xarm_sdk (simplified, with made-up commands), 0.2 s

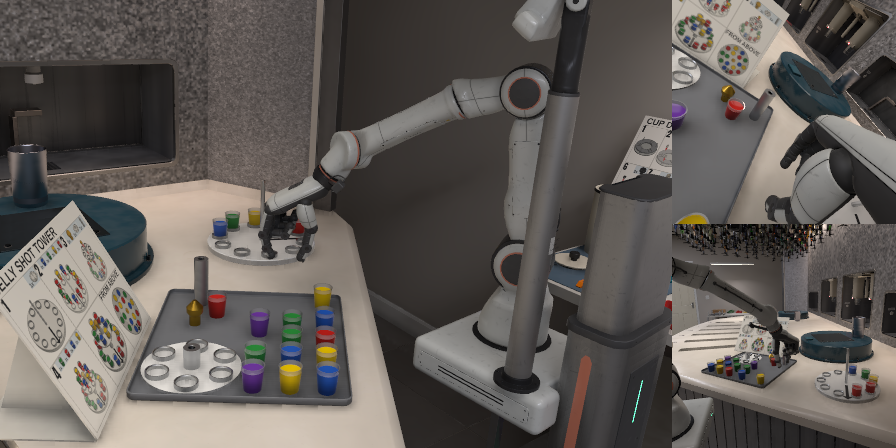R 525 273 101, 2 -1 -100, 73 69 1, 29, tips 21 31 176, 22 102 178, 9 62 105, -14 57 94, -30 56 85. Camera -687 1247 719, 69 -64 -33, -66 -74 6
arm.set_servo_cartesian([525.3, 272.6, 100.6, 179.5, 0.9, 133.3])
arm.set_gripper_position(183)
arm.move_thumb(21.3, 31.3, 176.3)
arm.move_index(21.9, 102.1, 178.0)
arm.move_middle(9.0, 61.8, 105.3)
arm.move_ring(-13.7, 57.3, 93.5)
arm.move_little(-30.4, 55.6, 84.7)

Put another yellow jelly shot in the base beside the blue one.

arm.set_servo_cartesian([472.5, 267.5, 98.9, 180.2, 0.1, 138.8])
arm.set_gripper_position(184)
arm.move_thumb(21.5, 31.8, 176.3)
arm.move_index(21.7, 101.7, 178.0)
arm.move_middle(8.7, 61.3, 105.2)
arm.move_ring(-13.8, 57.3, 93.7)
arm.move_little(-29.7, 55.6, 84.1)
